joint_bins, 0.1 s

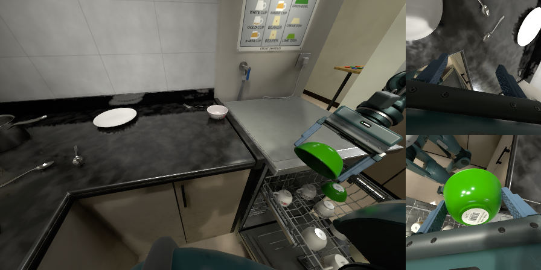R joints 54 111 -49 116 -35 87 72, 269 -354 979, -4 66 -75, 90 35 26, 98. L joints 90 92 -50 116 107 -97 93, 364 393 1070, 45 -20 -87, 78 -39 49, 89. Torso joints 283. Base. Head -14 37. Camera 114 -21 1225, 78 -19 -60, -24 -97 0

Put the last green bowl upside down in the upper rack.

128 134 119 123 120 129 110 222 124 132 127 120 120 124 115 207 128 128 128 128 128 128
